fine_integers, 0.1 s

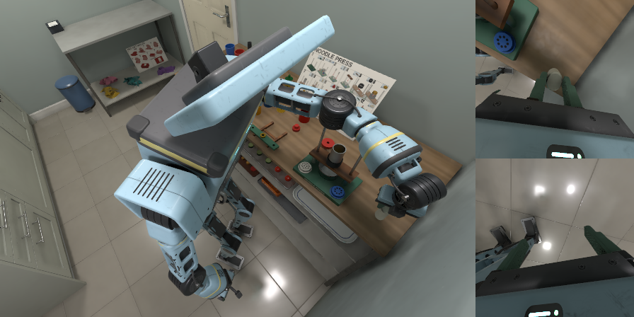R 118 -301 393, 0 0 -100, -2 -100 0, 110. L 608 60 996, 4 25 -97, 99 -16 0, 31. Base. Camera 324 -392 1716, -29 53 -80, 92 38 -8
11799,-30058,39308,-31400,243,-56,11000,60790,5993,99587,-22498,-19234,-2845,3066,0,0,0

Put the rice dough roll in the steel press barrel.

11798,-30051,39303,-31399,244,-49,11000,60787,6000,99880,-22488,-19244,-2831,2937,-6,1,1
